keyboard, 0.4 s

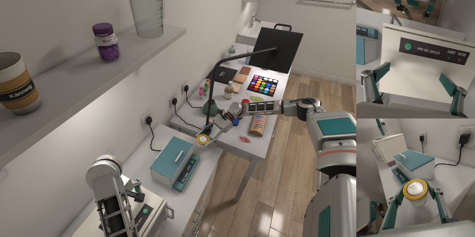R 127 854 694, -77 42 -49, -54 0 84, 70. L -204 727 266, 0 100 0, -49 0 -87, 144. Camera 946, -1 70 71, 100 2 0

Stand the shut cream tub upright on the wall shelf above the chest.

R> a10 r91 w4 e1 x4
